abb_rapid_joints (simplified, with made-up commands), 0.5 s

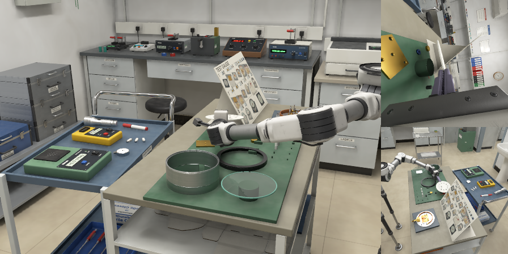R joints -69 93 108 99 -7 48 18, 765 -30 109, 22 -97 -13, 4 -13 99, 2. Torso joints 616. Base. Camera 341 1399 632, 34 -87 -35, -93 -36 -2
MoveAbsJ [-68.7,93.2,108.4,98.8,-7.1,47.6,17.9], v10, fine, tool0;
g_MoveTo 2.3;
Set_torso [615.7];
Set_base [0.0,0.0,0.0];

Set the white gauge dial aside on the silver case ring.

MoveAbsJ [-74.0,94.9,101.3,101.1,-12.0,50.0,14.8], v200, fine, tool0;
g_MoveTo 0.1;
Set_torso [617.5];
